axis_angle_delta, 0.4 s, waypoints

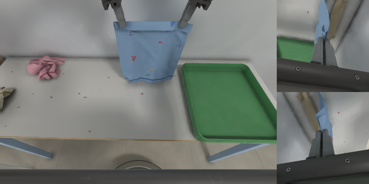R 575 -151 331, 6 21 -98, -100 3 -5, 2. L 578 55 330, 5 -20 -98, 100 -2 6, 2. Base. Head 0 55. Camera 122 0 566, 57 0 -82, 0 -100 0

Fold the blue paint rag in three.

right position: 0.0 0.0 -0.6; gripper: 0.3
left position: 0.0 0.0 -0.6; gripper: 0.3
base: 0.0 0.0 0.0
head: 0.1 0.0
